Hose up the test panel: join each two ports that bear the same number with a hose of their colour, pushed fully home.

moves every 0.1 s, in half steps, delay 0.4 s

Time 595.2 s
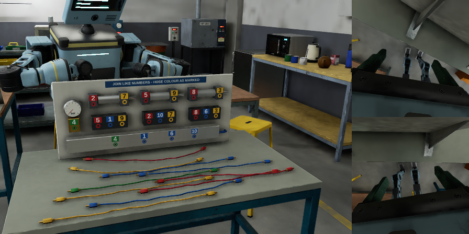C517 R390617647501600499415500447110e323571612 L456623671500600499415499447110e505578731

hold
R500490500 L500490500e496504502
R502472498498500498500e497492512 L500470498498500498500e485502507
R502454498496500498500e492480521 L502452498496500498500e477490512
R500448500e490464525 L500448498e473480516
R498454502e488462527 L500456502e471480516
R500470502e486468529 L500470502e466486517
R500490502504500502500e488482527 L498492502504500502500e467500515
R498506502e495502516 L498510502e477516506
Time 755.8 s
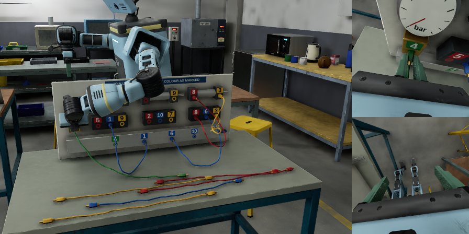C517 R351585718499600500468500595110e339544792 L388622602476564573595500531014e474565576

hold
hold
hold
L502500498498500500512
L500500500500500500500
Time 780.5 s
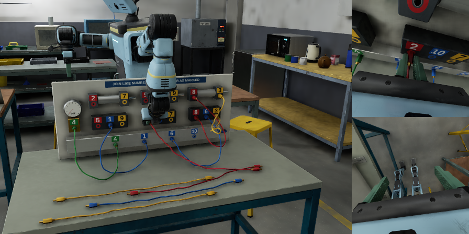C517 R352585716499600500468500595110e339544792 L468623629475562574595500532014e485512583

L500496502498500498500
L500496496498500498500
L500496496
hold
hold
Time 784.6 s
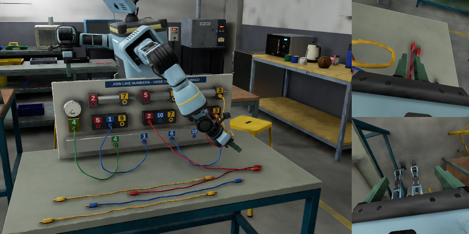C517 R351585717499600500468500595110e339544792 L568643593575564518523500403018e487542577

hold
L502500498
hold
L500500500
L504508500
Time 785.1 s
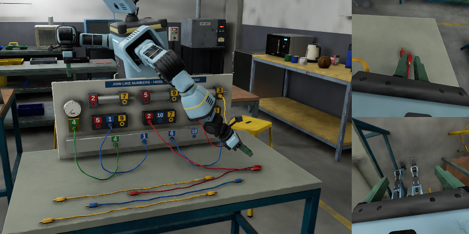C517 R351585717499600500468500595110e339544792 L580646590577564502503500400018e492549579

L514524497500496500500
L522542496500492500500
L529558494500490500500
L529560494500492500500
L516546497500496500500
L502530500
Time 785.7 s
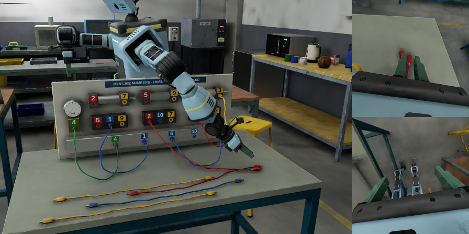C517 R351585717499600500468500595110e339544792 L581648589577564503504500400018e494551579

hold
hold
L500500500
hold
hold
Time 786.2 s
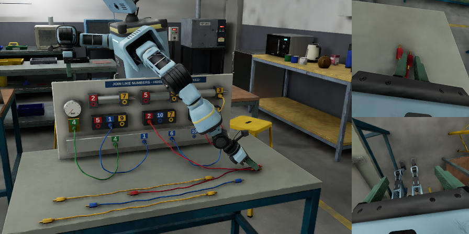C517 R351585717499600500468500595110e339544792 L587661589576564508510501400018e500563584

hold
hold
L500500498
L501500494
L501500490
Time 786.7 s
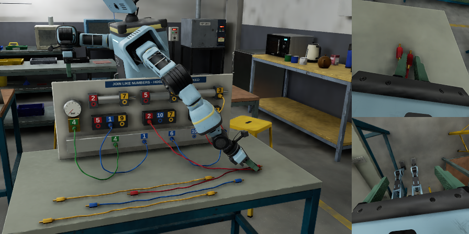C517 R351585717499600500468500595110e339544792 L586661588576564508509500400018e500563584

L501500488
L501502490
L501506494
L500508498
L500508500
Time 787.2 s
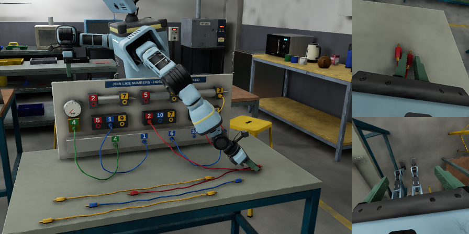C517 R351585717499600500468500595110e339544792 L587661587576564508510500400018e500563584

L500506500
L500504498
hold
hold
L500502498500500502482
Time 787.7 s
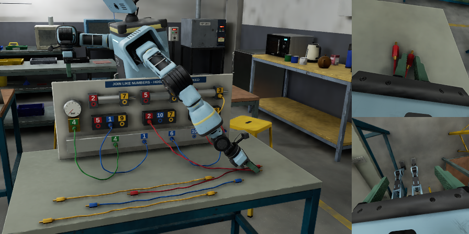C517 R351585717499600500468500595110e339544792 L587663586576564508510500400018e500565585

hold
hold
hold
hold
hold
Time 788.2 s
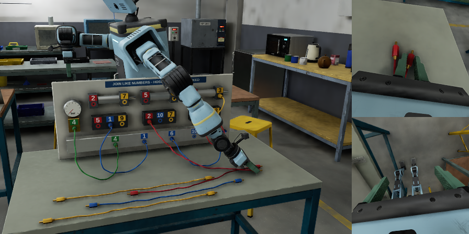C517 R351585718499600500468500595110e339544792 L587663586576564508510500400014e500565585

hold
hold
hold
hold
L496480500
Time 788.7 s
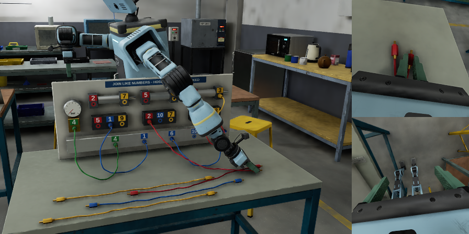C517 R351585717499600500468500595110e339544792 L587663586576564508510500400013e500565585

L488458501500498500500
L464440501500490498500
L436436503498482500500
L415444503500476500500
L403458506500470500500
L399464507500468500500
L397466507500468500500
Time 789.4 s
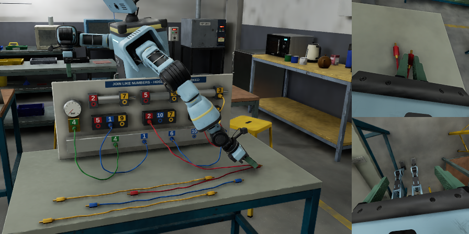C517 R352585717499600500468500595110e339544792 L583655586576564510512500401013e497557581

L395468507502466500500
L395468505502466500500
L395468505500468500500
L395468505500468500500
L395468505500466500500
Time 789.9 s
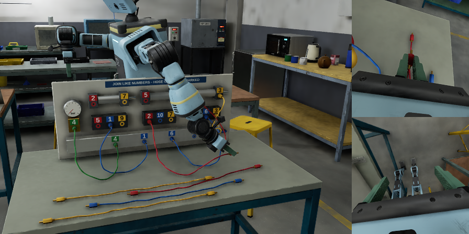C517 R351585717499600500468500595110e339544792 L557643587571565528538499407013e485538576

L395468505500466500500
L395466505500468500500
L395466505502468500500
L395468505502468500500
L397468503500468500500
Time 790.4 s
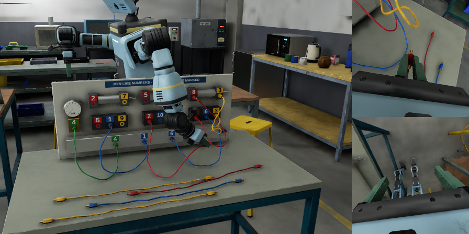C517 R351585717499600500468500595110e339544792 L529633588559564549564499423013e479524577

L397468503500468500500
L395468505500466500500
L395468505500466502500
L397468503500468502500
L397468503500470500500
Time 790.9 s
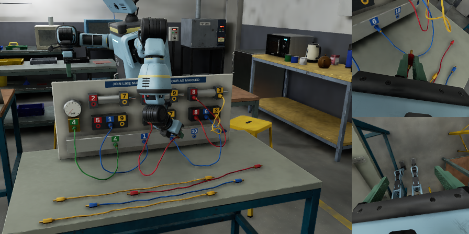C517 R351585717499600500468500595110e339544792 L500624590542564564584500445013e477516579

L395468503500468500500
L395468503500468500500
L397468503500468500500
L397468503500468500500
L395468503500468502500
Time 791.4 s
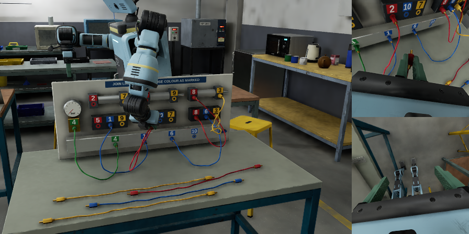C517 R351585717499600500468500595110e339544792 L471614591521564574596500473013e475510581

L395468503498468502500
L397468503498468500500
L395468509500468500500
L400472516500470502500
L421480529500478502500
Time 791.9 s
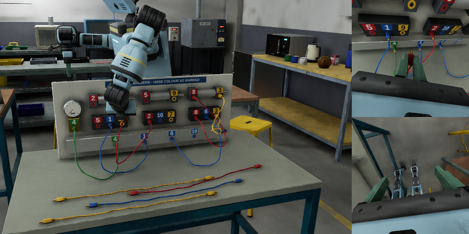C517 R351585717499600500468500595110e339544792 L442605592498564577600500503013e474507583

L442488541500486502500
L466496541
L483500535
L494502520
hold
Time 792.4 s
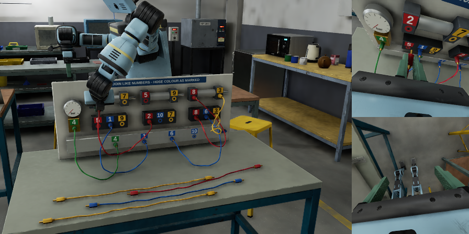C517 R351585717499600500468500595110e339544792 L416597596478564573596500529013e471505584

hold
hold
hold
hold
L495502508502498500500
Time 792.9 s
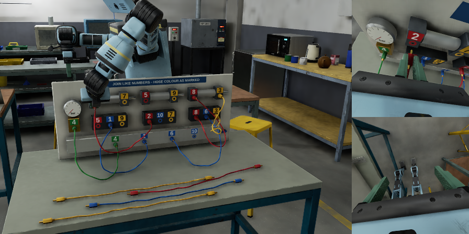C517 R351585717499600500468500595110e339544792 L411596604475564573595500532013e471503584

L493502515502496500500
L495502516
L495500512
L495500512
L495500514
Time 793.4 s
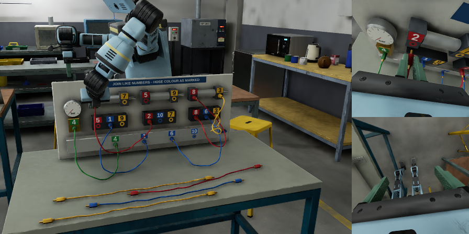C517 R351585717499600500468500595110e339544792 L410596605475563573595500533013e471504584

L497500514502500500500
L497498514
hold
hold
hold
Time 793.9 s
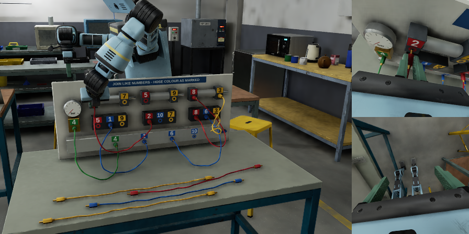C517 R351585717499600500468500595110e339544792 L409597608474563573594500533013e470503584

L494498518504500502500
L489498531506500503500
L489496537508500501500
L488494541510502501500
L488494543
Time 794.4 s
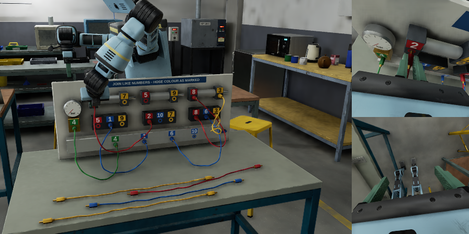C517 R351585717499600500468500595110e339544792 L409597609474563573594500533013e470503584

L488494543
hold
hold
hold
L488494543
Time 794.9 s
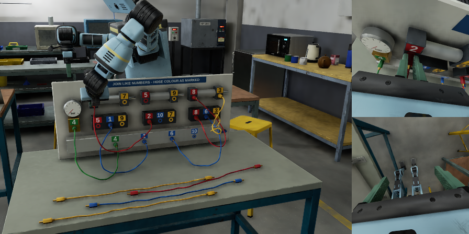C517 R352585716499600500468500595110e339544792 L408597612475562574594499533013e470504584

L486494547
L486494549
L486494547
L491496529506500503500
L495498512502498502500
L498500502500498502500
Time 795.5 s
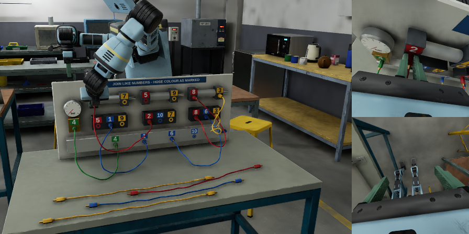C517 R352585716499600500468500595110e339544792 L408597612475563574595499533013e469503584

L498500496498498502500
L498500496
hold
hold
hold
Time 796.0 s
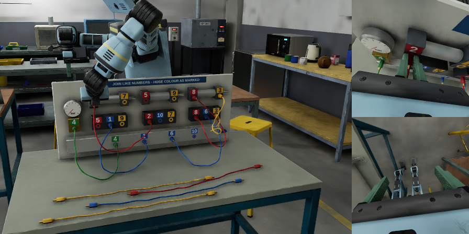C517 R351585718499600500468500595110e339544792 L408597612475563573594500533012e470503584

L498500498500498500514
L498500500
hold
L500498498
L505486484
L515476467500502500500
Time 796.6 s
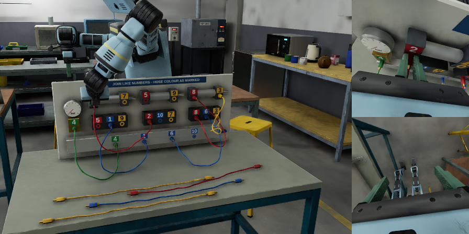C517 R351585718499600500468500595110e339544792 L408597612474563573594500533020e470504584

L540482451500512500500
L565496443500522500500e506498503
L580514453500528500500
L589530463500534500500
L591538470500536500500
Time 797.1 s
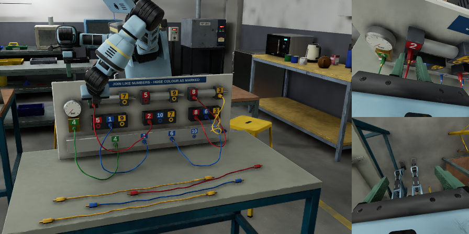C517 R351585717499600500468500595110e339544792 L411593607475563573595500532026e471502585

L591544474500536500500
L591544474500538500500
L591542474500538498500
L589542473500536498500
L589542473500536500500
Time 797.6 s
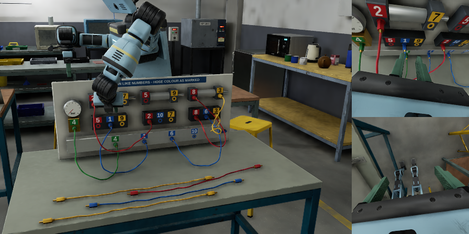C517 R351585717499600499468500595110e339544792 L433600595497563577600501504026e473505584

L589542473500536500500
L589542471500536500500
L589542471500536500500
L587542471498536500500
L587542471498536500500
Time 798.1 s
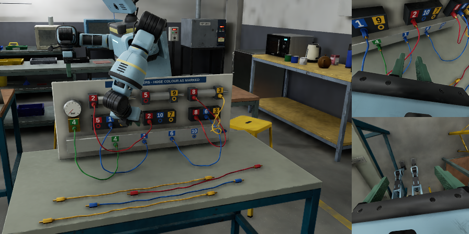C517 R351585717499600500468500595110e339544792 L458612588523563574595501469026e474513580

L589542471500536500492
L587542471500536500500
L587540471498536500500
L587540471498536500500
L587542471500536500500
